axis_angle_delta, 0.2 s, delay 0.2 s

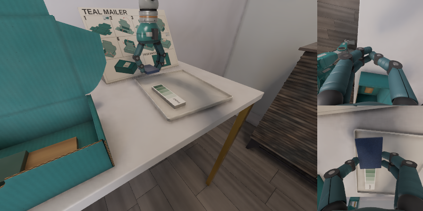R 605 -288 74, 0 1 -100, 2 -100 -1, 49, tips 0 -34 145, 12 33 146, -12 33 147. L 367 390 124, -1 0 -100, 99 12 0, 0, tips 0 5 144, 12 -4 146, -12 -3 146. Base. Head -33 36. Camera 181 -48 238, 68 -45 -58, -55 -83 0

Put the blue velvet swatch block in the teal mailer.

right position: -6.6 1.8 2.1; rotation: 0.01 0.01 1.00 10.8; gripper: 3.4; thumb: 0.0 1.8 -0.5; index: 0.0 -1.5 -0.4; middle: 0.0 -1.5 -0.3
left position: 0.0 0.0 0.0; thumb: 0.0 -0.1 0.0; index: 0.0 0.0 -0.1; middle: 0.0 0.1 -0.1
base: 0.0 0.0 0.0
